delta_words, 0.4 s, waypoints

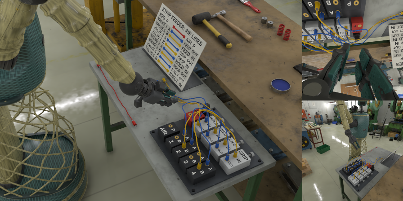R 76 1045 1119, 61 68 40, -24 -32 92, 23. Base. Camera 2052, 0 69 73, 100 0 0

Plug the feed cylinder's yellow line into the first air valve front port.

R right 2 up 8 away 64 tipnear 6 cw 15 tipleft 20 B500500500
